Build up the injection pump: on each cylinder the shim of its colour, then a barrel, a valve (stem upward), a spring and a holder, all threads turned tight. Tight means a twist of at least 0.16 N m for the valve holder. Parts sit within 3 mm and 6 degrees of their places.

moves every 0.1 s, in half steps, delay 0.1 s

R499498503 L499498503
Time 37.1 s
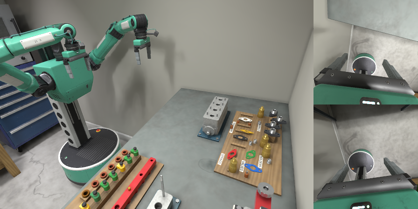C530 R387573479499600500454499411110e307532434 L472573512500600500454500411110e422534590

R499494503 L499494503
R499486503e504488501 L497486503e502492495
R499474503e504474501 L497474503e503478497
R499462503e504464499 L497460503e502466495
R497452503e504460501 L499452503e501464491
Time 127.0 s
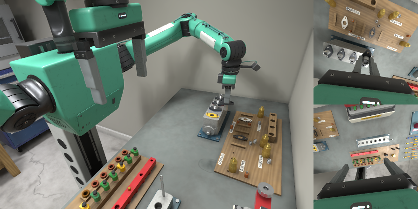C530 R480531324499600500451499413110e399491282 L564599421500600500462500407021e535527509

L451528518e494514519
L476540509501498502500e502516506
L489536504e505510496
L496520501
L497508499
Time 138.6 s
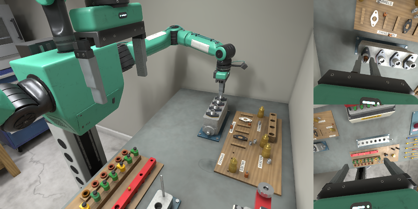C530 R480531324499600500451499413110e399490282 L574611461501600499450500414024e520543537

L510464486
L522484473
L534512458e539476450
L544534446e549482435
L550548439e554492425
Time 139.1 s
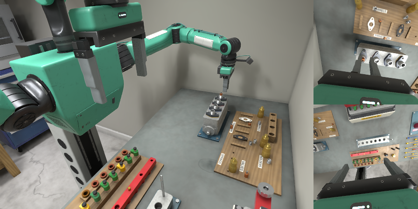C530 R480531324499600500451499413110e399491282 L579605456500600499449500414024e524540531

L552556437500500500500
L552560439
L552560439
L551558441
L546554445500500500500
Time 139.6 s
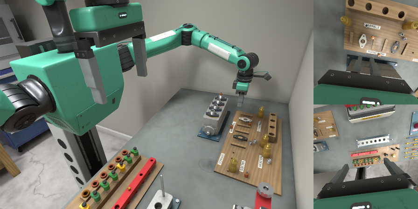C530 R480531324499600500451499413110e399491282 L593620439500600500450500414024e537541511

L536546457e528522430
L523536470e521518446
L512524485e512514468
L503516497
L498506501
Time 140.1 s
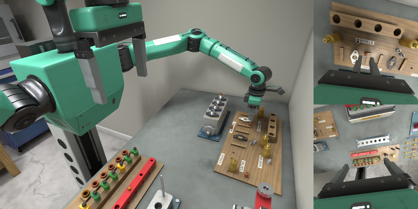C530 R480531324499600500451499413110e398490282 L602632429499600500450500414024e544546496

hold
hold
L498498501
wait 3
L499498503
hold
hold
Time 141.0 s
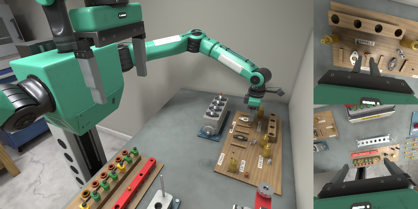C530 R480531324499600500451499413110e399490282 L602633429499600500449500414024e544547496

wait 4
L497506499
L497516497
L497528499
L497534499
L497528499
